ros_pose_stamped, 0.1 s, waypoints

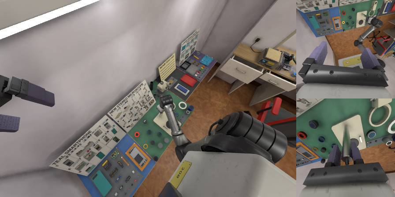R 311 -335 207, 0 0 -100, -19 -98 0, 31. L 460 84 753, -16 -22 -96, -26 -93 26, 94. Base. Camera 203 -46 971, 31 -33 -89, -74 -68 0
right_pose: {position: {x: 0.3106, y: -0.3351, z: 0.2074}, orientation: {x: -0.996, y: 0.095, z: 0.002, w: 0.001}}
right_gripper: {position: 0.0314}
left_pose: {position: {x: 0.4601, y: 0.0839, z: 0.7534}, orientation: {x: 0.980, y: -0.143, z: -0.066, w: 0.124}}
left_gripper: {position: 0.0940}
base: {forward: 0.0000, left: 0.0000, turn_left: 0.000}

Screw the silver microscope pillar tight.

right_pose: {position: {x: 0.3096, y: -0.3373, z: 0.2078}, orientation: {x: -0.965, y: -0.261, z: 0.002, w: -0.002}}
left_pose: {position: {x: 0.4597, y: 0.0833, z: 0.7525}, orientation: {x: 0.980, y: -0.138, z: -0.067, w: 0.123}}
base: {forward: -0.0003, left: 0.0000, turn_left: 0.000}
